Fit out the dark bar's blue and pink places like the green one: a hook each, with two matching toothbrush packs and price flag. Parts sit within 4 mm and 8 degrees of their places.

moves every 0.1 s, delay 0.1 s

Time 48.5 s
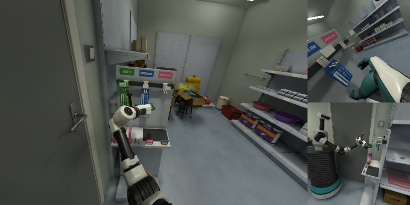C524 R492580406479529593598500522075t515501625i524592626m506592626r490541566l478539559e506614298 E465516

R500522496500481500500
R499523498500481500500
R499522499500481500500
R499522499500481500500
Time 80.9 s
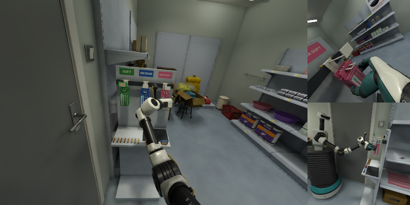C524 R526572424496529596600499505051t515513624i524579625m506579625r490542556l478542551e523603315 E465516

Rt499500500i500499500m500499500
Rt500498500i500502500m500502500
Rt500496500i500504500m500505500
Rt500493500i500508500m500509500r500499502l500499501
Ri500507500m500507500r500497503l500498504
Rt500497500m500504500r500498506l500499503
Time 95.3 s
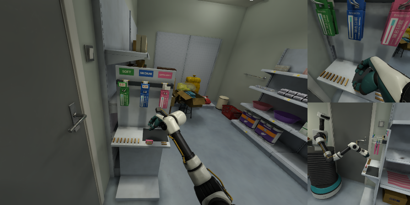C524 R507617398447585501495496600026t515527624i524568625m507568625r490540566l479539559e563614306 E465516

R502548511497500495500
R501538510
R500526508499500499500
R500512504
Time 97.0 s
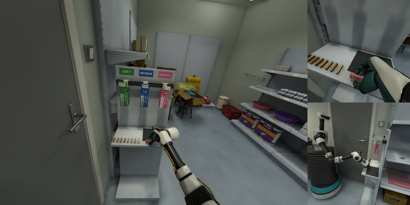C524 R508644402450587499495498600019t515531624i524564625m506564625r490540566l479539559e556620302 E465516

Rt500503500i500495500m500496500
Rt500505500i500495500m500495500
Rt500504500i500495500r501500500
Rt500504500i500494500m500501500
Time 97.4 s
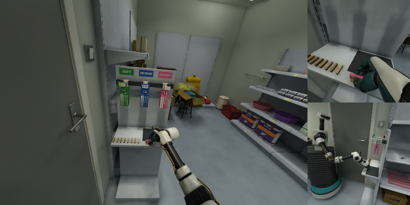C524 R507644402450587500495498600011t515535624i524559626m507562626r490540566l479539559e556620302 E465516

Rt500504500i500494500m500501499
Rt500504500
Rt500503499i499498499m500496499
Rt501508497i498496498m499494499r500500498l500501498
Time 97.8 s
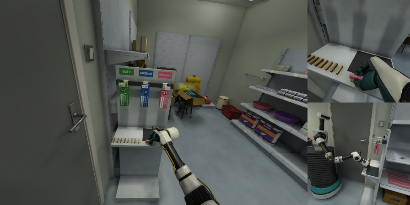C524 R507644402450587499495498600008t515536625i524556626m507562625r491540566l479539559e556620302 E465516

Rt501511495i498494497m499493498r500500497l501500497
Rt501510496
Rt501510497i499492498m500496499r500500497l501500497
Ri499492497r500500497
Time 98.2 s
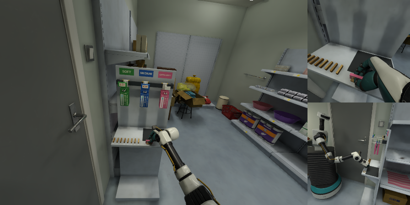C524 R507644402450587499495498600004t515538624i524557626m506558624r491540563l480539556e556620302 E465516

Rl500500498
Ri498493497r499500497l500500498
R500491498
R500479498
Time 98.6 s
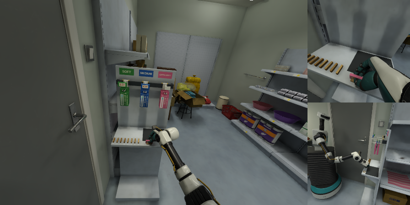C524 R507643402450587499495498600004t515537624i524556625m506557625r490540559l479539553e556620302 E465516

R501466497501499501500r500501498l500501498
R503456495502498502500
R506449492503496504500
R508445490504495505500r500501499l500501499
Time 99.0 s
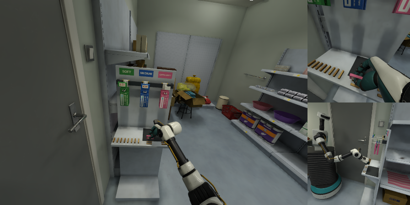C524 R509627400448585500492495600004t515537624i524556625m506557625r490541557l479540552e563616304 E465516

R509443488504495505500
R508444488504495506500
R508442488504494506500r500501499l500501500
R508443488505494506500
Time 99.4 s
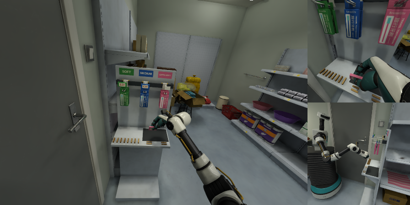C524 R512605396441581501486488598004t515537624i524556625m506557625r490541557l478541551e577606306 E465516

R509442489505495506500
R509443489504495506500
R509444491503495505500
R509445493503496504500
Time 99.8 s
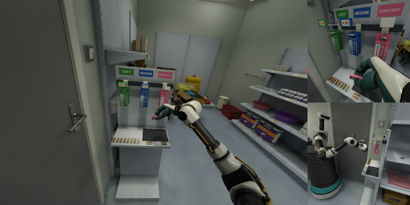C524 R515582392435576502480481596004t515537624i524556625m506557625r490542556l478542551e588591307 E465516

R509445496
R510446499500500500500
R510448504498502499500
R510452509496504497500
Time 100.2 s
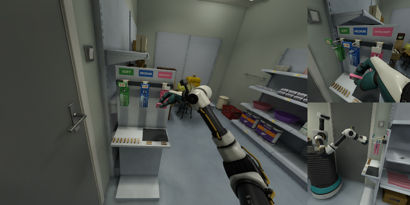C524 R520560393434575502480480596004t515537624i524556625m506557625r490542556l478542551e582584314 E465516

R510457513494505494500
R510461516492507492500
R510465518492509491500
R508469519492509491500
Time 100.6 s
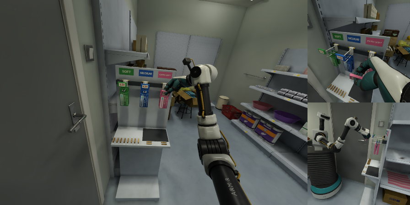C524 R525545399441581500488491599004t515537624i524556625m506557625r490542556l478542551e557572327 E465516

R507472520493508492500
R505477520494506493500
R502484520497504495500
R500491516
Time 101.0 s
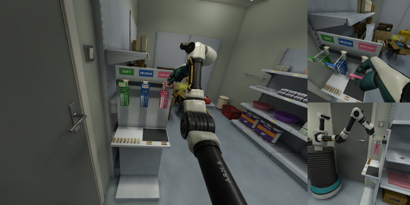C524 R527535408448585496495501600004t515537624i524556625m506557625r490542556l478542551e542549328 E465516

hold
hold
hold
Ri499494498m500496498r499501499
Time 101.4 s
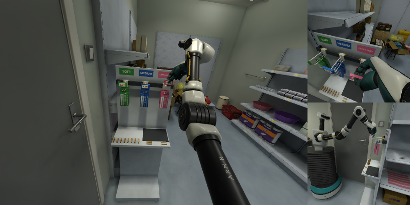C524 R527535411449586497496501600004t515537624i524556625m506557625r490542556l478542551e540545327 E465516

R499498498500500499500
hold
R500500498500501498500
R500503500499504497500
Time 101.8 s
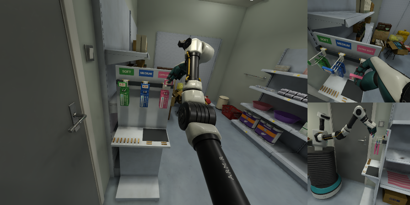C524 R527535411450587497497501600004t515537624i524556626m506557625r490543556l478542551e540544327 E465516

R499504501498504496500
R498504500499503497500
R499504500
R500504501500501499500
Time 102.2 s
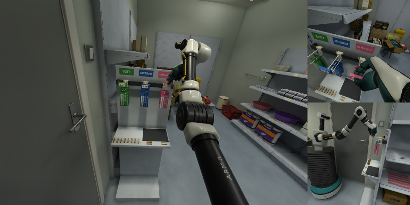C524 R527538412453588498501503600004t515537624i524556626m506557625r490543556l478542551e538545327 E465516

R501504501
R500504499
R500506497
R500506497
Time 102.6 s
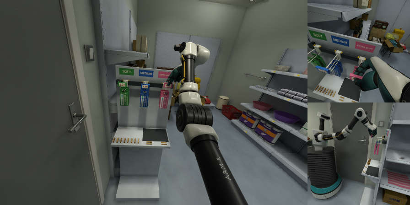C524 R527540413454589498501503600004t515537624i524556626m506557625r490543556l478542551e538547328 E465516

R500507497
R499507497
R499505497
hold
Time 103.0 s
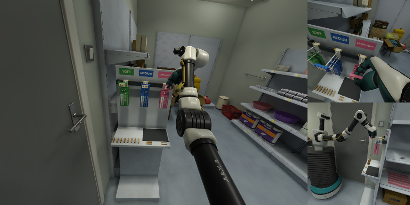C524 R527544412454589498501503600004t515537624i524556626m506557625r490543556l478542551e539552328 E465516

R500499498
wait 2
Rt502508497i499495498
Rt501503499i500498499m500499499
Rt500499500i500501500m500501500
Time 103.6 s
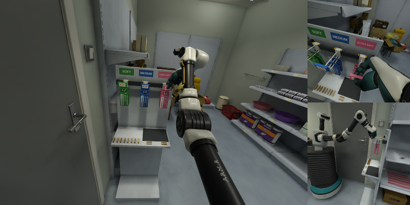C524 R527544412454589498501503600004t515537624i524556626m506557625r490543556l478542551e539552328 E465516

Rt500497500i500503500m500504500
Rt500495500i500505500m500505500
Rt500493500i500508500m500507500r500498504l501498503
Rt500495500i500506500m500503501r500499504l500499503
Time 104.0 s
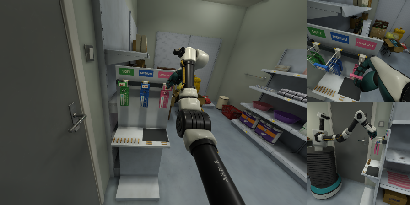C524 R527544412454589498501503600013t515533624i524560625m506562624r490543556l478542551e539552328 E465516

Rr500498507l501498505
R500496497t500497500i500503500m500502500
R500486496r500500504l500500502
R500476494501499501500r500500502l500500502
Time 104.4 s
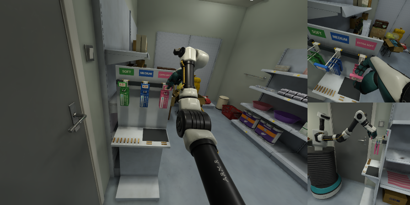C524 R527543412454589498501503600022t515529624i524566625m506565625r490540563l479539556e539550328 E465516

R500478484503496501500r500500502l501499502
R501487474506494501500r500500502l501499503
R503494470507492501500r500500502
R508495466509490502500
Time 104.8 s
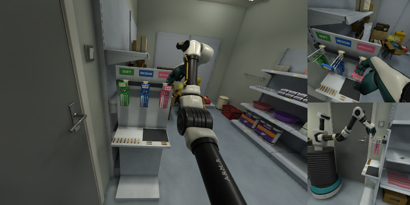C524 R528536406453588500495497600024t515527624i524567626m506566625r490540565l479539559e543556329 E465516

R513496461511488502500
R518499460512486503500
R521500463511485503500
R520500469509487503500
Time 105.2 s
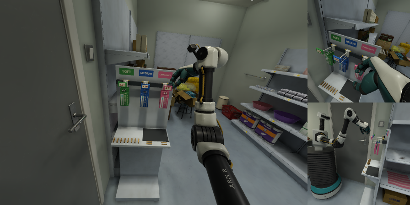C524 R533536392450586506479481596025t515527624i524567626m506566625r490540566l479539560e567570324 E465516

R516500475507490503500
R508499484504494502500
R502498492502497501500
hold
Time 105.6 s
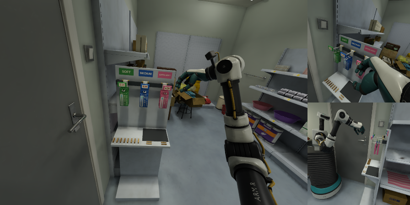C524 R538537384447584507469472591025t515527624i524567626m506566625r490540566l479539560e585570316 E465516

hold
hold
hold
hold
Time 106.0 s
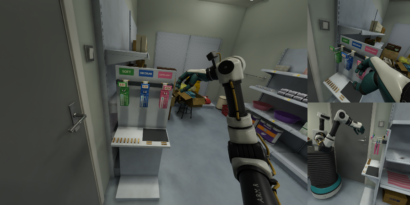C524 R539537384447584507468472591025t515527624i524567626m506566625r490540566l479539560e586570315 E465516

hold
hold
hold
hold
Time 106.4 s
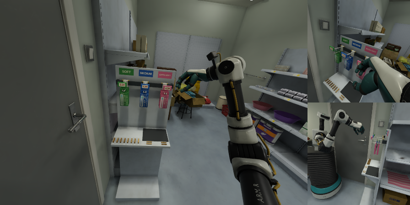C524 R539537384447584507468472591025t515527624i524567626m506566625r490540566l479539560e586570315 E465516

hold
hold
hold
hold
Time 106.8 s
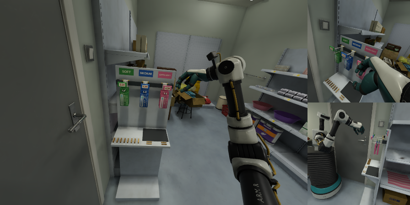C524 R539537384447584507468472591025t515527624i524567626m506566625r490540566l479539560e586570316 E465516

done
